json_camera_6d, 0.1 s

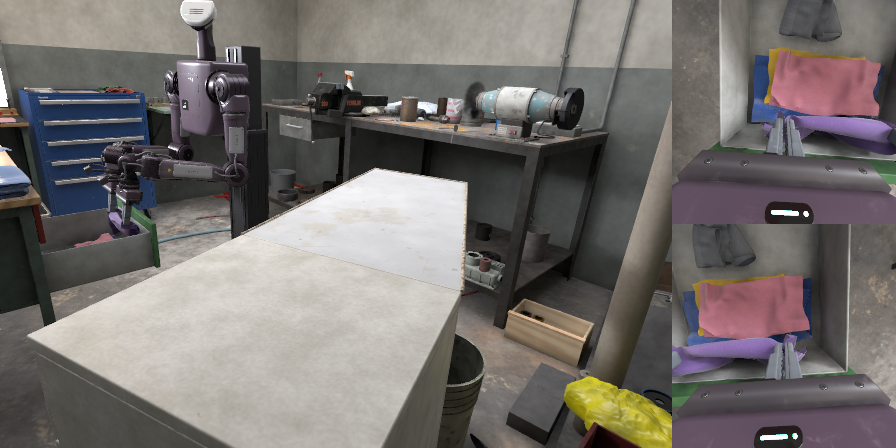R -867 -59 1610, -19 96 21, -67 -28 69, 3. L -754 -11 1495, -18 96 21, -68 -28 68, 4. Base. Camera 1160, 4 -94 -34
{"right": {"position": [-0.867, -0.059, 1.610], "rotation": [-0.717, 0.013, -0.697, -0.672, -0.278, 0.686], "gripper": 0.003}, "left": {"position": [-0.754, -0.011, 1.495], "rotation": [-0.715, 0.015, -0.699, -0.675, -0.277, 0.684], "gripper": 0.004}, "base": [0.000, 0.000, 0.000]}

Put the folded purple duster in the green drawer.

{"right": {"position": [-0.877, -0.048, 1.605], "rotation": [-0.720, 0.032, -0.693, -0.672, -0.280, 0.685], "gripper": 0.000}, "left": {"position": [-0.764, 0.000, 1.489], "rotation": [-0.718, 0.035, -0.695, -0.675, -0.279, 0.683], "gripper": 0.002}, "base": [0.000, 0.000, 0.000]}
